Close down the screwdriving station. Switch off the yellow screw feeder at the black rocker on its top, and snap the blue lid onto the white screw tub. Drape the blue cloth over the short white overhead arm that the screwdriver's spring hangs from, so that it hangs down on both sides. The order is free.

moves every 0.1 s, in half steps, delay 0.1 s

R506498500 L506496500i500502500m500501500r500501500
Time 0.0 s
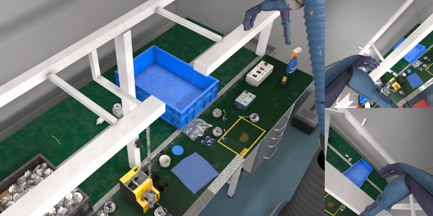C547 R628681604500600500425500566116t515473639i523611642m506611642r489611637e729718580 L586672492500600500575500434116t515527639i523389642m506389642r489388637e639721422

Li501512502m500517501r500515502
Li502518503r500517502
Li502517502m500517500r500517501
Li500517500m500515499r500515500
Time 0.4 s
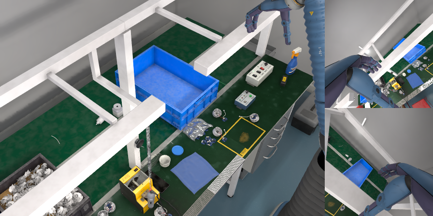C547 R628681604500600500425500566116t515473639i523611642m506611642r489611637e729718580 L586672492500600500575500434107t515527639i525405645m506405643r490404639e639721422

Li499517499m500514499r500512499
Li498515499m500512500r500508498
Li499511498m500511500
Lm500508500
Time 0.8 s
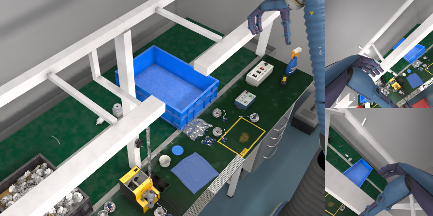C547 R628681604500600500425500566116t515473639i523611642m506611642r489611637e729718580 L586672492500600500575500434088t515527639i523426644m506423642r490419638e639721422

hold
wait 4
L508494502
L510492502
hold
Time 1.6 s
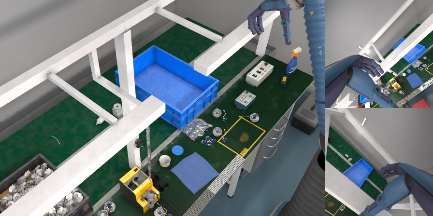C547 R628681604500600500425500566116t515473639i523611642m506611642r489611637e729718580 L586672492500600500575500434083t515527639i523429642m506429642r490419637e639721422

hold
hold
hold
L504518492502500504500e479522467
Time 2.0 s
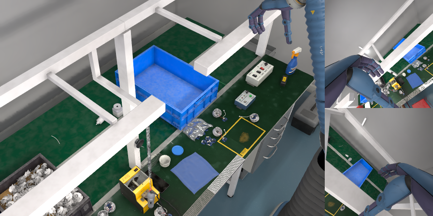C547 R628681604500600500425500566116t515473639i523611642m506611642r489611637e729718580 L587671492500600500575500434083t515527639i523429642m506429642r490419637e639721422

L504540486504500506500e468540431
L501560478508500508500e464556407
L499574478510500510500
L495594480512500514500
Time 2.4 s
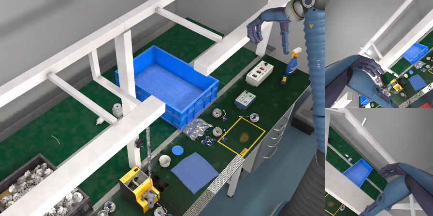C547 R628681604500600500425500566116t515473639i523611642m506611642r489611637e729718580 L586684489494600505575508434083t515527639i523429642m506429642r490419637e633731404

L490608484514500516500
L482618486516500516500
L478624489516500516500e446624407
L474628491516502516500
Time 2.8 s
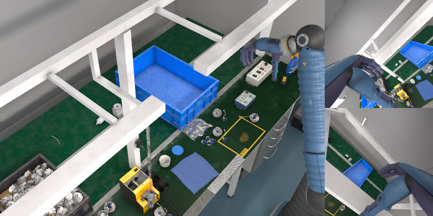C547 R628681604500600500425500566116t515473639i523611642m506611642r489611637e729718580 L581709486482597515573524436083t515527639i523429642m506429642r490419637e624754382

L472628493516502516500
L470626493516500518500
L470626493516500518500
L468626495514500518500e461650455
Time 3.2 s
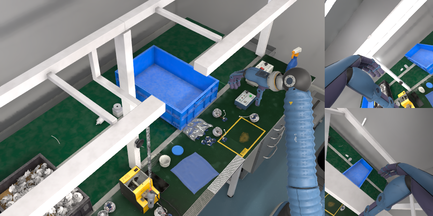C547 R628681604500600500425500566116t515473639i523611642m506611642r489611637e729718580 L574734485471592525569539439083t515527639i523429642m506429642r490419637e618774371

L466626499514500516500
R504498502 L464628499516500516500
L464626499516500518500
L464626499514500518500
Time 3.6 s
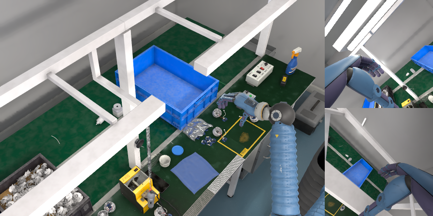C547 R628681604500600500425500566116t515473639i523611642m506611642r489611637e729718580 L565761485459584536563554445083t515527639i523429642m506429642r490419637e611806362

L464626499514500518500
L464628499514500518500e516674488
L464628501516500518500e530672491
L464628505516500518500e542664495
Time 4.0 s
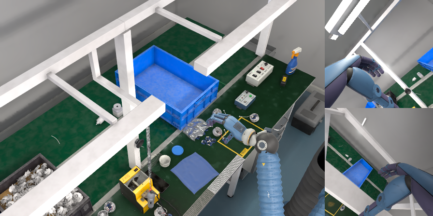C547 R628681604500600500425500566116t515473639i523611642m506611642r489611637e729718581 L555788485449574544555568452083t515527639i523429642m506429642r490419637e611840359

L464628511516500518500
L464628517514500518500
L467628523514500518500
L469626529516500518500
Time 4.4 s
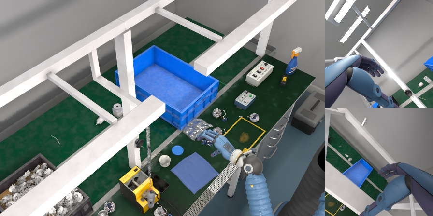C547 R628681604500600500425500566116t515473639i523611642m506611642r489611637e729718581 L546819489439559553544581461083t515527639i523430642m506429642r490419637e624880360

L471624535514500516500
L471622545
L471618553498502498500
L472610559490502488500e491518522
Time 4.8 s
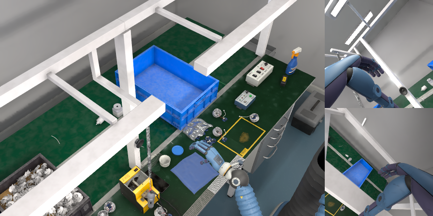C547 R628681604500600500425500566116t515473639i523611642m506611642r489611637e729718580 L539842497435551556539586466083t515527639i523430642m506429642r490419637e631899367

L474606565483500480500
L476602571479500477500
L476600575479500477500
L478596581479500477500
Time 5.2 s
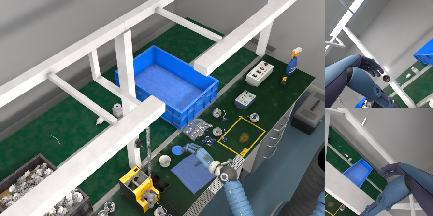C547 R628681604500600500425500566116t515473639i523611642m506611642r489611637e729718580 L533870513445568548552573455083t515527639i523430642m506429642r490419637e622900375

L482594586479500477500
L484588592479500479500
L484586596479500479500
L487584598479500477500
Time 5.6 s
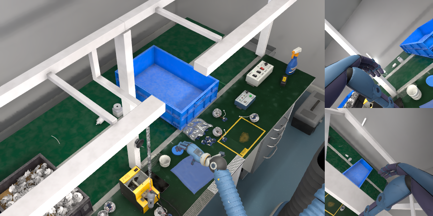C547 R628681604500600500425500566116t515473639i523611642m506611642r489611637e729718580 L529889529456581538561558446083t515527639i523430642m506429642r490419637e613901387

L487584600479500477500
L487584600481500476500
L487584600481500478500
L486582596481500478500
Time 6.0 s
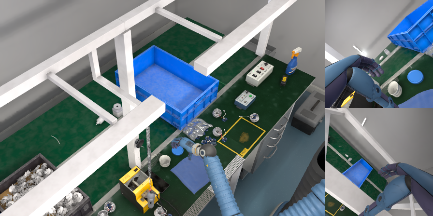C547 R628681604500600500425500566116t515473639i523611642m506611642r489611637e729718580 L526912552473593523571536439083t515527639i523430642m506429642r490419637e602909418

L486578592481500480500
L488570582484500482500
L492562574486500484500
L492552562488500486500
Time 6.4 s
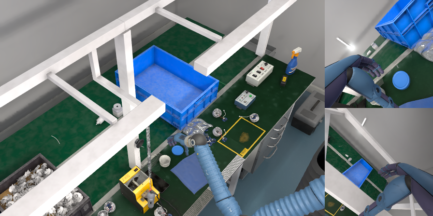C547 R628681604500600500425500566116t515473639i523611642m506611642r489611637e729718580 L523928570487599511574517435083t515527639i523430642m506429642r490419637e599912441

L493544552490500490500
L495534542492500492500
L499524532494500494500
L500510518
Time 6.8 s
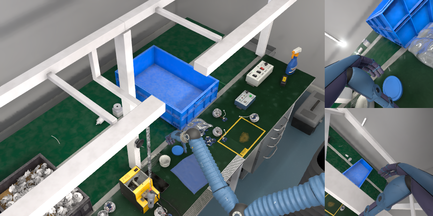C547 R628681604500600500425500566116t515473639i523611642m506611642r489611637e729718580 L522937579494600505575507434083t515527639i523430642m506429642r490419637e598912454

hold
hold
L502496498500500500500
hold
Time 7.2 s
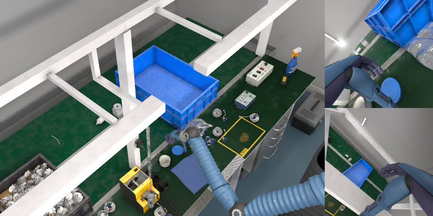C547 R628681604500600500425500566116t515473639i523611642m506611642r489611637e729718580 L522938580494600505575507434083t515527639i523430642m506429642r490419637e598912455

L500500500
L498504500
L498506500
L498506498
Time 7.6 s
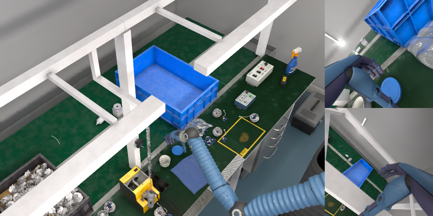C547 R628681604500600500425500566116t515473639i523611642m506611642r489611637e729718580 L522939580495600504575507434083t515527639i523430642m506429642r490419637e598912455

L500504498
L500504498
L500504500
L500506500
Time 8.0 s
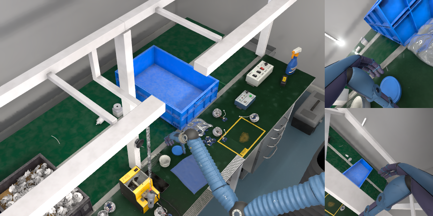C547 R628681604500600500425500566116t515473639i523611642m506611642r489611637e729718580 L521941579495600504575507434083t515527639i523430642m506429642r490419637e598912455

L500506500
L500504500
L502504500
L502504500
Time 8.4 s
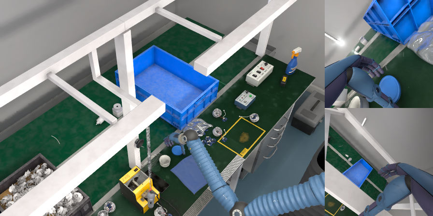C547 R628681604500600500425500566116t515473639i523611642m506611642r489611637e729718580 L520943579495600504575507434083t515527639i523430642m506429642r490419637e599913455

L502504500
L502502500
L504502500
L502500500
